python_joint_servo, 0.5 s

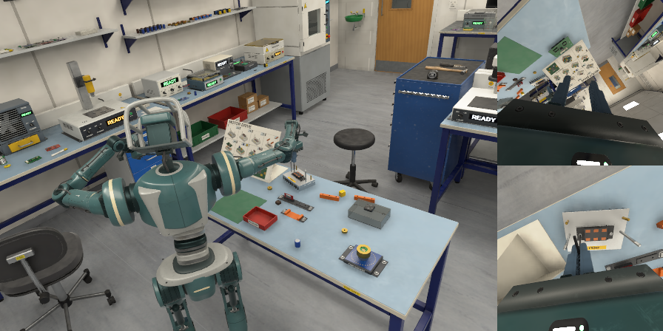R joints 66 68 -58 43 77 -90 -138, 428 -670 907, 0 0 -100, -94 -35 0, 3. L joints 78 46 -58 115 80 -59 -37, 501 54 1140, 49 -68 -55, 76 3 65, 36. Torso joints 388. Base. Camera -1157 7 1883, 84 -22 -50, -32 -94 -12
right.servo_j([1.151, 1.194, -1.012, 0.745, 1.347, -1.571, -2.415])
right.gripper.move(0.003)
left.servo_j([1.366, 0.795, -1.009, 2.001, 1.391, -1.038, -0.642])
left.gripper.move(0.036)
torso.move(0.388)
base.move(0.000, 0.000, 0.000)

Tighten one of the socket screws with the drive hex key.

right.servo_j([1.139, 1.192, -1.011, 0.742, 1.351, -1.559, -2.416])
right.gripper.move(0.000)
